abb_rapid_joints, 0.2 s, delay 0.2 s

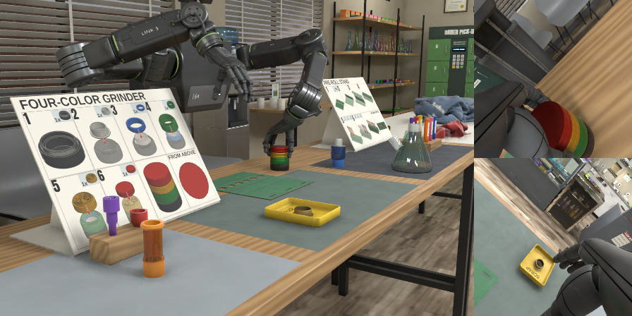R joints 65 82 -44 124 75 -81 39, 456 -341 247, 0 0 -100, 100 0 0, 81, tips 13 -10 103, 18 89 104, 3 89 105, -11 90 102, -24 88 86. L joints 102 11 -126 92 -42 75 53, 378 34 50, 0 -1 -100, 100 -9 0, 52, tips 12 -9 104, 18 -73 105, 3 -73 104, -11 -67 102, -23 -70 92. Torso joints 651. Base. Camera 1129 -1309 319, -55 81 -18, 83 56 0
T_ROB_R: MoveAbsJ [64.9,82.3,-43.9,123.8,75.4,-80.9,39.5], vmax, fine, tool0;
T_ROB_R: g_MoveTo 80.6;
T_ROB_R: Set_thumb [12.5,-10.3,103.3];
T_ROB_R: Set_index [17.7,89.0,104.3];
T_ROB_R: Set_middle [3.3,89.5,105.3];
T_ROB_R: Set_ring [-10.5,89.9,102.2];
T_ROB_R: Set_little [-23.7,87.8,85.8];
T_ROB_L: MoveAbsJ [102.4,11.1,-125.5,92.1,-41.6,75.3,53.3], vmax, fine, tool0;
T_ROB_L: g_MoveTo 51.8;
T_ROB_L: Set_thumb [11.9,-8.6,104.2];
T_ROB_L: Set_index [17.6,-72.8,105.2];
T_ROB_L: Set_middle [3.2,-73.4,104.5];
T_ROB_L: Set_ring [-10.6,-67.4,102.2];
T_ROB_L: Set_little [-23.1,-70.2,91.8];
Set_torso [650.8];
Set_base [0.0,0.0,0.0];

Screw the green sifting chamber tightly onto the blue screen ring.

T_ROB_R: MoveAbsJ [65.1,82.0,-43.8,123.6,75.4,-81.2,39.5], vmax, fine, tool0;
T_ROB_L: MoveAbsJ [111.0,-6.8,-132.9,96.3,-55.5,80.9,13.8], vmax, fine, tool0;
T_ROB_L: g_MoveTo 36.8;
T_ROB_L: Set_thumb [13.8,-34.7,99.2];
T_ROB_L: Set_index [16.9,-60.4,104.6];
T_ROB_L: Set_middle [3.9,-63.6,104.2];
T_ROB_L: Set_ring [-10.7,-66.2,102.0];
T_ROB_L: Set_little [-23.1,-70.1,91.8];
Set_torso [650.0];
